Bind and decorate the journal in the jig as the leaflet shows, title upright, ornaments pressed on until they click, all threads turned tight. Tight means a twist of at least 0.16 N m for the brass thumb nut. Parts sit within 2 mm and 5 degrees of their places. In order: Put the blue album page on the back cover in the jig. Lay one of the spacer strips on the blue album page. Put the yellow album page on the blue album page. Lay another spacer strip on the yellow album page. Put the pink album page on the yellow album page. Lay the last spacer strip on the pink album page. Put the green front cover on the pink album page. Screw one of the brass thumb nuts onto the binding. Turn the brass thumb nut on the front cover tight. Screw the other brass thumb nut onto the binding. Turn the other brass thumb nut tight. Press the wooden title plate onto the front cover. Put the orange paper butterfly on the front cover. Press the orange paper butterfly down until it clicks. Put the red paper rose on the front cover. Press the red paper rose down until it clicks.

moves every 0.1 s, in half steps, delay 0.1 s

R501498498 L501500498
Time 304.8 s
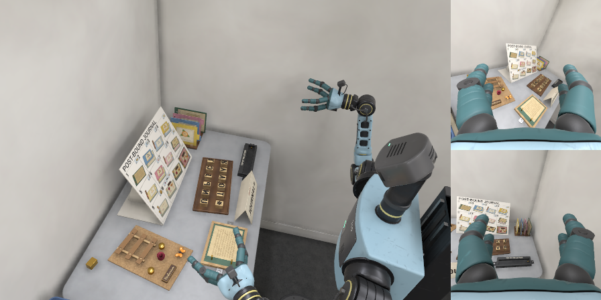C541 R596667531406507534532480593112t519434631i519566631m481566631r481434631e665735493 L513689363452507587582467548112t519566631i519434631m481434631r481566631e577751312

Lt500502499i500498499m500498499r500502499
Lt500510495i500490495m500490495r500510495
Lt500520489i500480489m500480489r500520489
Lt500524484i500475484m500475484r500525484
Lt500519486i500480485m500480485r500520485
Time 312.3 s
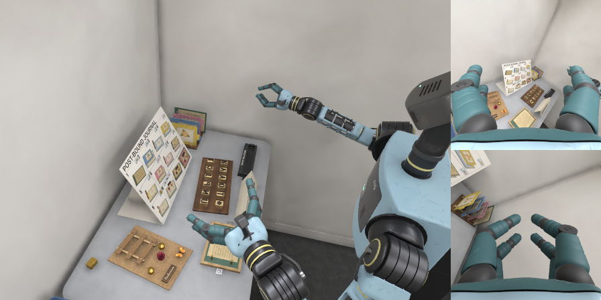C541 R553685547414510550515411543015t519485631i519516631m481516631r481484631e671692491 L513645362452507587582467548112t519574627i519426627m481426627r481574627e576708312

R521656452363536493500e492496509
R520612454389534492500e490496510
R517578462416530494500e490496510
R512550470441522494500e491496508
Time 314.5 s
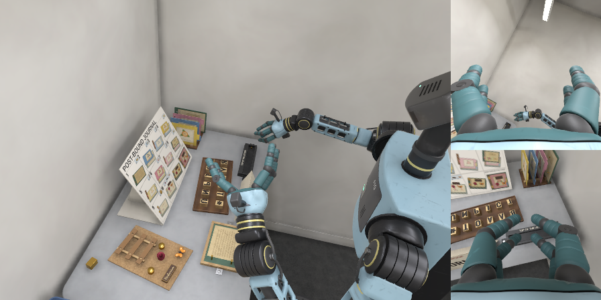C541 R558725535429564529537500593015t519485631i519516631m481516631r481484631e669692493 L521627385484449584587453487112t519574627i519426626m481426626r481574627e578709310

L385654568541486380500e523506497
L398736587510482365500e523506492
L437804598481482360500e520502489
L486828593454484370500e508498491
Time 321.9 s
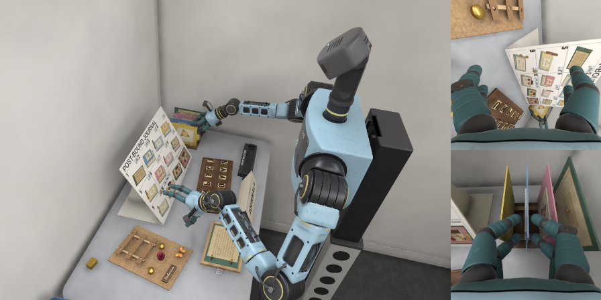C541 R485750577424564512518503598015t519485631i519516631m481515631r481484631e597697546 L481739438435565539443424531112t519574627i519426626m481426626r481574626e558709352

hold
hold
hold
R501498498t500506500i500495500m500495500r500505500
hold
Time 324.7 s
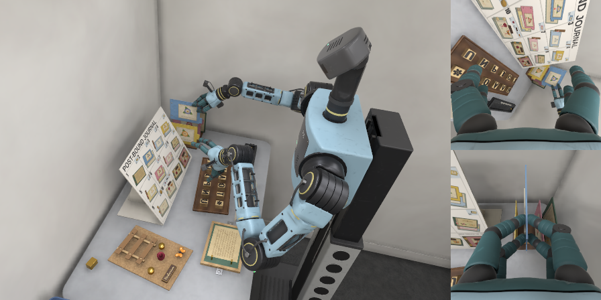C541 R485720576425564514518500598000t519495630i519507631m481507631r481495630e601689553 L501712476450566556455425548112t519574627i519426626m481426626r481574626e545711379

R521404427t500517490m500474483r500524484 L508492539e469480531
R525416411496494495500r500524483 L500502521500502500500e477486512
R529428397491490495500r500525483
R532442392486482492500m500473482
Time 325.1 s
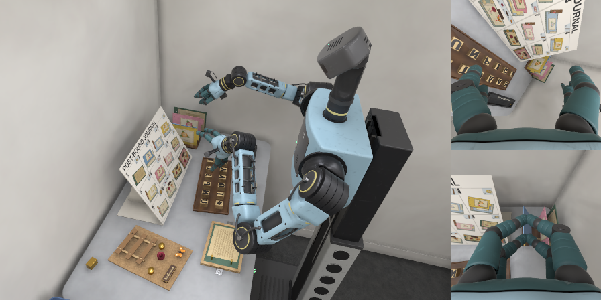C541 R488703565425565513517500599000t519497630i519506630m481505630r481496629e603685555 L503709485452567557457426551112t519574627i519426626m481426626r481574626e540708386

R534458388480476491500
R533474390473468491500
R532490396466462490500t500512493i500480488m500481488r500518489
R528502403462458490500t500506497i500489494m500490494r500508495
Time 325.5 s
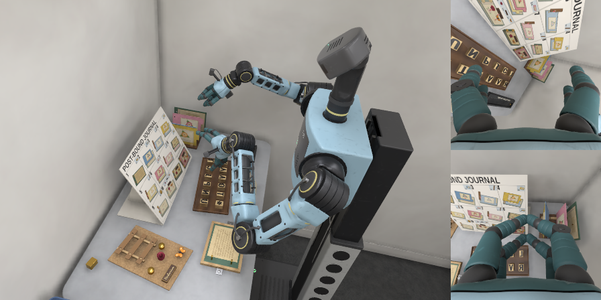C541 R493695546428569497505509599000t519497630i519506630m481506630r481496629e604684556 L503710485452567557457426551112t519574627i519426626m481426626r481574626e539708386

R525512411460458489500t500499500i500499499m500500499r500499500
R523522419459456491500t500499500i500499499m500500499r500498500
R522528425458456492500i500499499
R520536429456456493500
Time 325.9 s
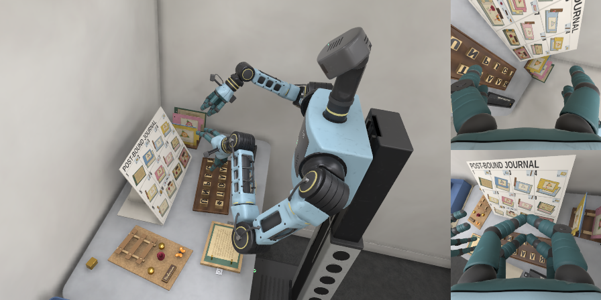C541 R498697530437570465483531593000t519495630i519508630m481507630r481494630e603687554 L503710485452567557457426551112t519574627i519426626m481426626r481574626e539708386

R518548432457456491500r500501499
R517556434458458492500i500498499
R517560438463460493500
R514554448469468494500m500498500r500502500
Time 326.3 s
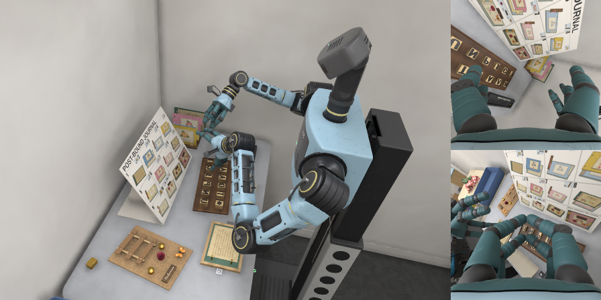C541 R501704518454559434463554575000t519494630i519508630m481507630r481493629e600692550 L503710485452567557457426551112t519574627i519426626m481426626r481574626e539708386

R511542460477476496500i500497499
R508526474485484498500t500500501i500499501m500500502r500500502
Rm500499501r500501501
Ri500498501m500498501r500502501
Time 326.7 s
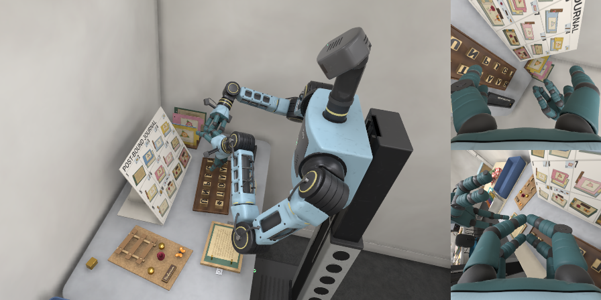C541 R503712510467548419453566558000t519494630i519508630m481507630r481493630e597697546 L503710485452567557457426551112t519574627i519426626m481426626r481574626e539708386

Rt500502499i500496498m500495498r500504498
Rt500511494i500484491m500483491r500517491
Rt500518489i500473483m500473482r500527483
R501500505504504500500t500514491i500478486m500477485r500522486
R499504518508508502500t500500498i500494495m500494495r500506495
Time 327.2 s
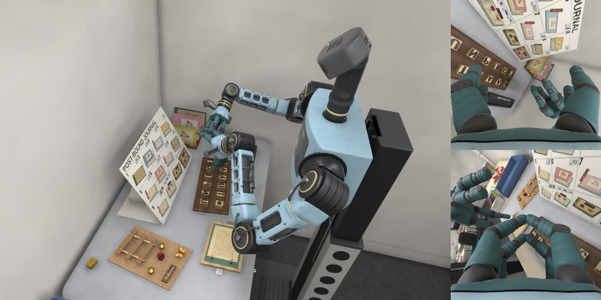C541 R503713510468547418452567557000t519496630i519506630m481505630r481495630e596698546 L503710485452567557457426551112t519574627i519426626m481426626r481574626e539708386

R498512540516518504500t500484501i500513500m500513500r500487500
R496520564524528507500t500479502i500520502m500520501r500480501
R494526587533538507500
R493530604538544510500i500511501r500488501
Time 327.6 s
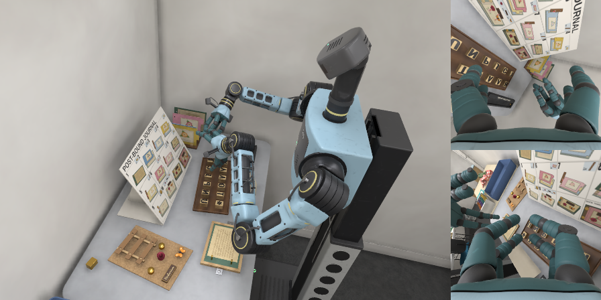C541 R502716518458554427458559569021t519480631i519518631m481517630r481483630e600696547 L503710485453567557457426551112t519574627i519426626m481426626r481574626e539708386

R491532612542548510500t500498500i500504500m500504500r500496500
R490534614546550512500m500501500r500499500
R489534616546550512500t500501500
R489536616546552512500t500501500
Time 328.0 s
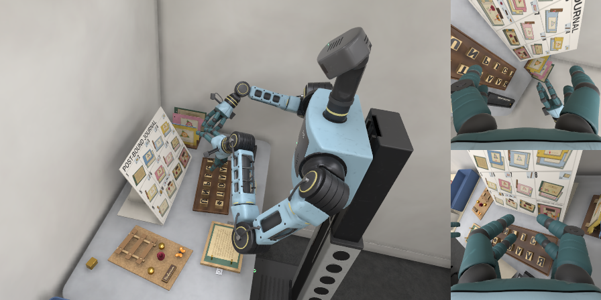C541 R500722538438565457478538590033t519475631i519524631m481524631r481476631e608694548 L503710485452567557457426551112t519574627i519426626m481426626r481574626e539708386

R489536616546550512500i500499500r500501500
R489538611544550511500m500499500
R490540598538544510500t500501500
R492542578532536509500i500499500
